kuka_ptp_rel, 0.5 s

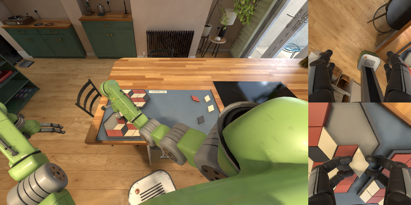R joints -23 37 -2 78 119 149 136, 567 5 47, 0 0 -100, 100 9 0, 27, tips 18 -23 131, 18 20 131, -18 20 131, -18 -22 131. L joints 23 0 81 35 68 -157 151, 508 382 153, 0 0 -100, 29 -96 0, 126, tips 18 74 147, 18 -74 147, -18 -74 147, -18 74 147. Torso joints 805. Base. Head -25 53. Camera 102 -29 714, 55 -25 -80, -42 -91 0

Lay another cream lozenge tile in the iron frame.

R: PTP_REL {A1 0.19, A2 0.91, A3 -1.03, A4 -1.53, A5 1.67, A6 -2.04, A7 1.98}
R: GRIP(11.7)
L: PTP_REL {A1 0.01, A2 0.06, A3 -0.07, A4 -0.01, A5 -0.01, A6 0.02, A7 -0.02}
